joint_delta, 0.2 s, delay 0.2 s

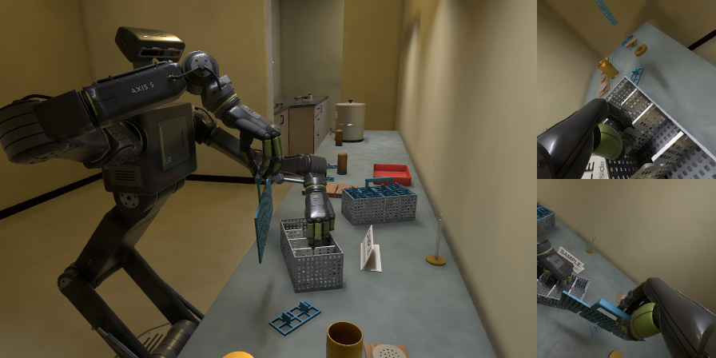R joints 131 69 -106 111 91 -72 37, 473 -298 340, 2 5 -100, 99 12 3, 7, tips 17 31 125, 25 52 126, 5 54 126, -12 55 121, -27 51 109. L joints 56 6 -51 71 63 -69 -32, 546 -70 74, 7 -3 -100, -24 97 -5, 6, tips 15 -35 124, 24 -57 126, 8 -54 124, -10 -43 56, -22 -42 51. Torso joints 389. Base. Camera 676 -962 530, -27 92 -29, 96 27 -3

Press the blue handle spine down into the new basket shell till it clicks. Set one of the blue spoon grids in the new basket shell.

R500500500500500500500493t501524491i495484492m500496498r500497498 L514500505511504482513518t500507500i499490499m499488501r500502506l500502506 B500500500
